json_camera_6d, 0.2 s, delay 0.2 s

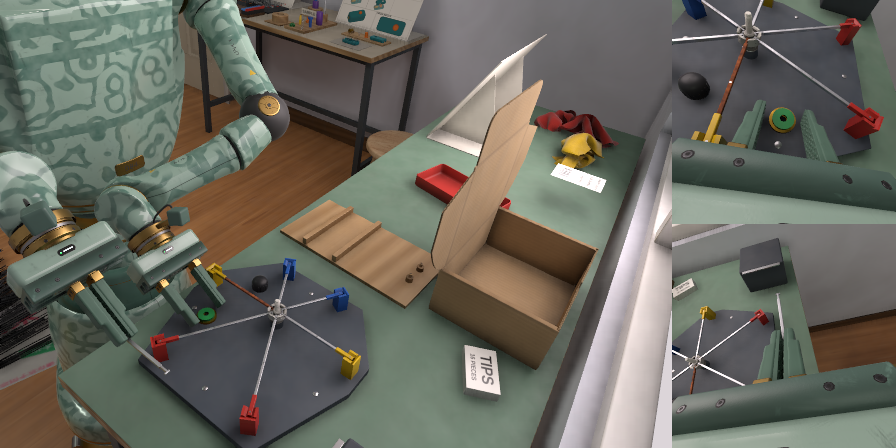R -245 123 528, 61 79 0, -58 45 -68, 3. L -209 135 736, 61 79 0, -58 44 -68, 43. Base. Camera 596, 9 -79 -60
{"right": {"position": [-0.245, 0.123, 0.528], "rotation": [0.539, -0.415, -0.732, -0.576, 0.452, -0.681], "gripper": 0.003}, "left": {"position": [-0.209, 0.135, 0.736], "rotation": [0.536, -0.416, -0.734, -0.584, 0.445, -0.679], "gripper": 0.043}, "base": [0.000, 0.000, 0.000]}

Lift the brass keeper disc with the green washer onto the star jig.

{"right": {"position": [-0.245, 0.123, 0.528], "rotation": [0.540, -0.415, -0.732, -0.576, 0.452, -0.681], "gripper": 0.000}, "left": {"position": [-0.209, 0.133, 0.734], "rotation": [0.537, -0.416, -0.734, -0.585, 0.444, -0.679], "gripper": 0.043}, "base": [0.000, 0.000, 0.000]}
